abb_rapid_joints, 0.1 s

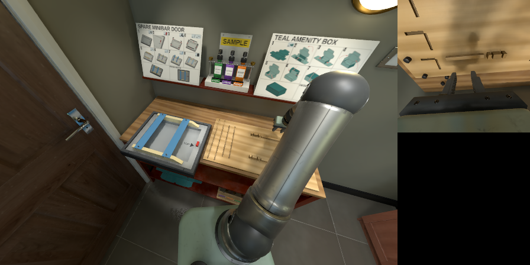R joints 36 33 -5 102 20 27 -35, 514 -362 104, 33 -13 -94, 36 93 0, 34. Torso joints 468. Base. Camera 10 146 697, 65 -4 -75, -6 -100 0
MoveAbsJ [36.3,32.9,-4.7,101.5,20.0,27.3,-35.3], vmax, fine, tool0;
g_MoveTo 34.1;
Set_torso [468.4];
Set_base [0.0,0.0,0.0];

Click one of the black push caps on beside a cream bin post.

MoveAbsJ [42.5,38.1,-3.4,93.0,22.9,29.9,-41.9], vmax, fine, tool0;
Set_torso [469.4];
Set_base [0.1,0.0,0.0];
